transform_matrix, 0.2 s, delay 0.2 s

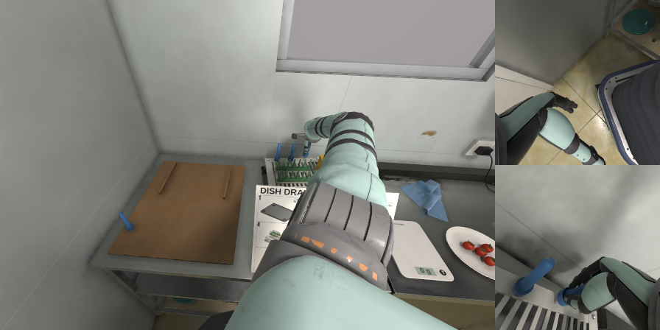R 190 -860 941, -1 -1 -100, 23 -97 1, 8, tips 13 27 104, 17 47 105, 3 49 105. L 86 275 538, -56 -40 -73, -67 -29 68, 81, tips 13 10 103, 18 -89 104, 3 -90 105. Base. Head -58 41. Camera 49 -74 1497, 38 -65 -66, -85 -52 2
right matrix: 0.973 0.232 -0.010 0.190 0.231 -0.973 -0.008 -0.860 -0.011 0.005 -1.000 0.941; gripper: 0.008; thumb: 0.013 0.027 0.104; index: 0.017 0.047 0.105; middle: 0.003 0.049 0.105
left matrix: 0.479 -0.674 -0.563 0.086 -0.872 -0.289 -0.396 0.275 0.104 0.680 -0.726 0.538; gripper: 0.081; thumb: 0.013 0.010 0.103; index: 0.018 -0.089 0.104; middle: 0.003 -0.090 0.105
base: 0.000 0.000 0.000
head: -1.019 0.709

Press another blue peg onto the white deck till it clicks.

right matrix: 0.973 0.232 -0.022 0.190 0.232 -0.973 -0.004 -0.860 -0.022 -0.001 -1.000 0.934; gripper: 0.000; thumb: 0.011 0.039 0.100; index: 0.017 0.041 0.103; middle: 0.004 0.042 0.101
left matrix: 0.479 -0.673 -0.564 0.087 -0.872 -0.288 -0.396 0.275 0.104 0.681 -0.725 0.537
